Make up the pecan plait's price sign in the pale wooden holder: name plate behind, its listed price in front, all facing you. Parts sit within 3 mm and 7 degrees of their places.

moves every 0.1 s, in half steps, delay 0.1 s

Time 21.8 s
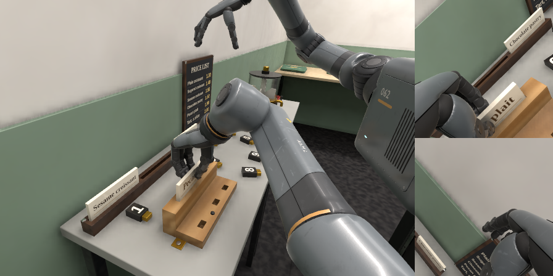C527 R508516445501600500401501516096t517487622i529606624m506607625r482607621e597517482 L497578364499600501583501444003t517465623i524445625m506447624r487450621e543547264

hold
Lt501489497i499508497r500501499
L501500498t500496499i500503499m500501500r500501500
Lt500501500i500499500m500499500r500499500
L500496500
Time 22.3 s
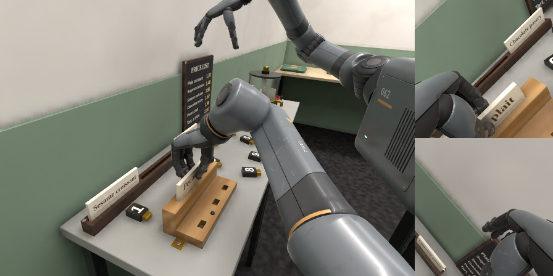C527 R508516445501600500401501516096t517487622i529606624m506607625r482607621e597517482 L497578364499600501583501444004t517466623i524444625m506447624r487450621e543547264

L500478500i500499500m500499500r500499500
L500458500t500501500i500499500m500498500r500498500
L500452500t500504500i500496500m500496500r500496500e491470501
L500456500t500511500i501489500m500489500r499487500e494476498
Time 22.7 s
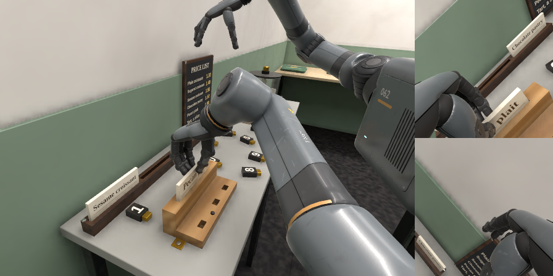C527 R508516445501600500401501516096t517487622i529606624m506607625r482607621e597517482 L497573364499600501583501445008t517468623i524442625m506445624r487448621e542546264

L500474500t500515500i501486499m500483500r498478500e495484502
L500490500t500514500i501485500m500487500r498482500e497494501
Lt500507500i501490500m500488500
Lr499494500
